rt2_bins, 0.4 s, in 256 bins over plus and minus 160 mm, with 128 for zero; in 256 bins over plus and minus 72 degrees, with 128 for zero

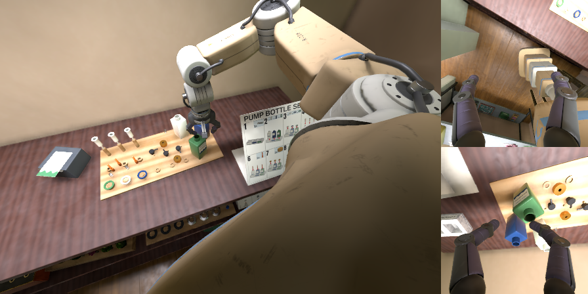R 415 -346 961, 20 -17 -97, 65 76 0, 53, tips 0 -35 146, 0 35 146. L 355 312 1280, 0 0 -100, 0 -100 0, 126, tips 0 75 146, 0 -74 147. Base. Head -48 53. Camera 66 -55 1466, 40 -44 -80, -74 -67 0

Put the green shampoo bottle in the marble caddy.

0 136 135 137 128 128 127 147 128 128 128 128 128 128 128 128 128 128 128 128 0 128 128 128 128 128 128 128 128 128 128 128
